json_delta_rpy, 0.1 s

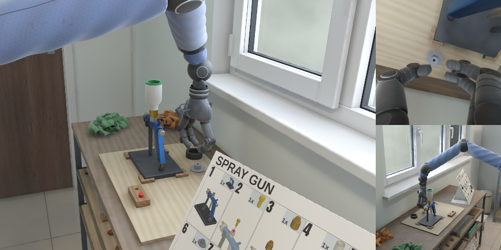R 859 -134 87, 0 1 -100, 0 100 1, 27, tips 0 -26 159, 15 24 160, -15 24 160. Camera 152 -1059 603, 55 76 -35, 82 -58 3

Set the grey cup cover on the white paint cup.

{"arm": {"position": {"x": -0.4, "y": -3.9, "z": -9.3}}}
